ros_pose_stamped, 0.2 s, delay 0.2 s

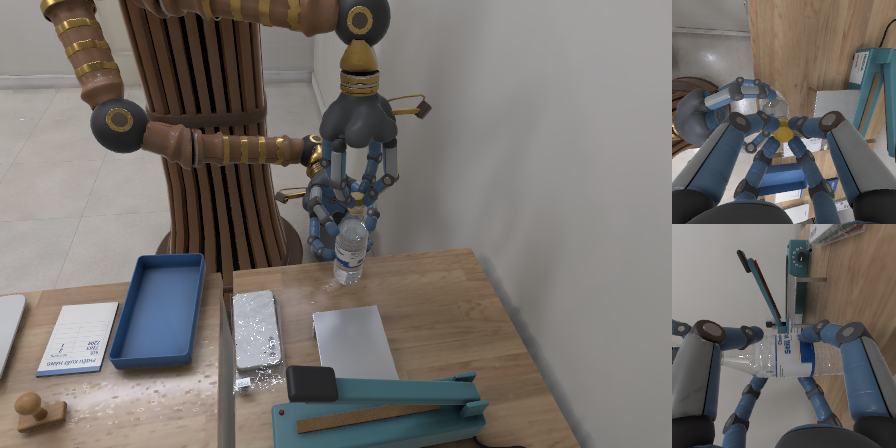R 618 310 101, 99 12 -6, -13 70 -70, 80, tips 0 -52 178, 49 -2 178, -2 47 178, -49 0 179. L 629 309 229, 21 3 -98, 68 71 17, 25, tips 0 22 178, 22 0 178, 0 -22 178, -22 0 178. Camera 1165 141 703, -69 17 -70, 18 98 6
right_pose: {position: {x: 0.6181, y: 0.3101, z: 0.1012}, orientation: {x: -0.320, y: 0.655, z: -0.221, w: 0.648}}
right_gripper: {position: 0.0796}
right_thumb: {thumb_x: 0.0000, thumb_y: -0.0522, thumb_z: 0.1781}
right_index: {index_x: 0.0489, index_y: -0.0024, index_z: 0.1782}
right_middle: {middle_x: -0.0025, middle_y: 0.0470, middle_z: 0.1780}
right_ring: {ring_x: -0.0494, ring_y: 0.0002, ring_z: 0.1786}
left_pose: {position: {x: 0.6290, y: 0.3094, z: 0.2291}, orientation: {x: 0.374, y: 0.921, z: 0.054, w: 0.094}}
left_gripper: {position: 0.0247}
left_thumb: {thumb_x: 0.0000, thumb_y: 0.0220, thumb_z: 0.1782}
left_index: {index_x: 0.0222, index_y: 0.0001, index_z: 0.1781}
left_middle: {middle_x: -0.0002, middle_y: -0.0222, middle_z: 0.1781}
left_ring: {ring_x: -0.0220, ring_y: 0.0003, ring_z: 0.1780}

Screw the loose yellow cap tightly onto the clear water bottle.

right_pose: {position: {x: 0.6176, y: 0.3101, z: 0.1009}, orientation: {x: -0.319, y: 0.654, z: -0.222, w: 0.649}}
right_gripper: {position: 0.0648}
right_thumb: {thumb_x: 0.0000, thumb_y: -0.0378, thumb_z: 0.1736}
right_index: {index_x: 0.0258, index_y: 0.0039, index_z: 0.1702}
right_middle: {middle_x: 0.0055, middle_y: 0.0270, middle_z: 0.1710}
right_ring: {ring_x: -0.0240, ring_y: -0.0049, ring_z: 0.1695}
left_pose: {position: {x: 0.6309, y: 0.3094, z: 0.2239}, orientation: {x: 0.376, y: 0.927, z: 0.001, w: 0.002}}
left_gripper: {position: 0.0097}
left_thumb: {thumb_x: 0.0000, thumb_y: 0.0011, thumb_z: 0.1656}
left_index: {index_x: -0.0087, index_y: -0.0005, index_z: 0.1592}
left_middle: {middle_x: 0.0001, middle_y: 0.0078, middle_z: 0.1582}
left_ring: {ring_x: 0.0071, ring_y: 0.0021, ring_z: 0.1600}
